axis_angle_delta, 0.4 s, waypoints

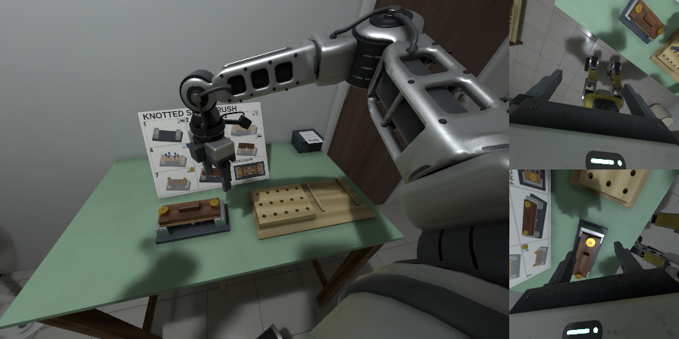R 440 -129 180, 1 0 -100, -98 -21 -1, 70. L 304 156 407, 0 0 -100, 0 -100 0, 110. Base. Head -31 39. Camera 113 -44 471, 67 -40 -63, -52 -86 0

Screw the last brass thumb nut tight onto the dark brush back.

right position: -1.9 -3.1 4.4; rotation: -0.21 0.85 0.48 0.2
left position: 0.0 0.0 0.0; rotation: 0.42 -0.86 -0.30 0.1
base: 0.0 0.0 0.0
